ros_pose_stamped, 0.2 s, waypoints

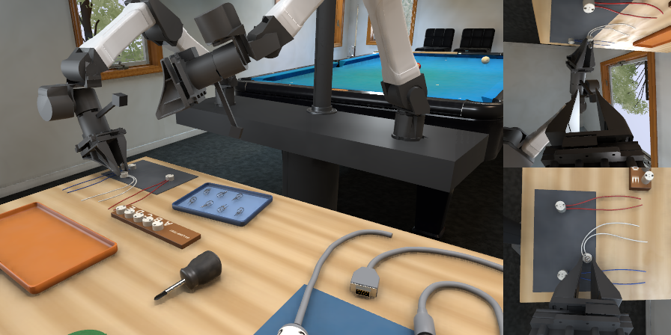R 544 -117 19, 0 47 -88, 100 1 0, 16. L 478 -34 142, 50 -78 -38, 84 54 0, 30. Camera 930 628 315, -68 -64 -35, -68 73 -2
right_pose: {position: {x: 0.5444, y: -0.1168, z: 0.0193}, orientation: {x: -0.683, y: -0.689, z: -0.170, w: 0.171}}
right_gripper: {position: 0.0157}
left_pose: {position: {x: 0.4776, y: -0.0343, z: 0.1416}, orientation: {x: 0.399, y: 0.727, z: -0.268, w: 0.490}}
left_gripper: {position: 0.0295}

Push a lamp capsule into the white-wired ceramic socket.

right_pose: {position: {x: 0.5450, y: -0.1167, z: 0.0180}, orientation: {x: -0.682, y: -0.690, z: -0.172, w: 0.169}}
right_gripper: {position: 0.0057}
left_pose: {position: {x: 0.4778, y: -0.0344, z: 0.1417}, orientation: {x: 0.399, y: 0.727, z: -0.268, w: 0.491}}
